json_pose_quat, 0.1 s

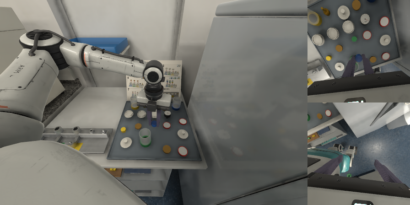R 161 -244 1179, 0 0 -100, 0 -100 0, 128. L 414 207 978, 1 0 -100, 31 -95 1, 26. Base. Head 31 40. Camera 143 44 1374, 65 40 -64, 52 -85 0
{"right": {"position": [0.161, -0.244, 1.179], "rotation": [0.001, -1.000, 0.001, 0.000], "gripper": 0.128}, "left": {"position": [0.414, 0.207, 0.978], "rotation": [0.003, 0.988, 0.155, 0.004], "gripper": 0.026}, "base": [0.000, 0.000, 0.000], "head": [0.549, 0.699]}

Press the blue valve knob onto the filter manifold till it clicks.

{"right": {"position": [0.161, -0.243, 1.179]}, "left": {"position": [0.382, 0.248, 0.985], "rotation": [0.000, 0.983, 0.185, -0.002], "gripper": 0.000}}
